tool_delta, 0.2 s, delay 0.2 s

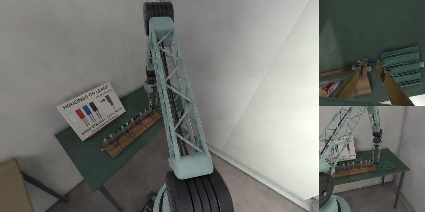R -63 768 944, 0 100 0, 87 0 49, 34. Camera 820, 0 65 76, 100 0 0

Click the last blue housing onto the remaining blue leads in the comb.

R501499513500500500500
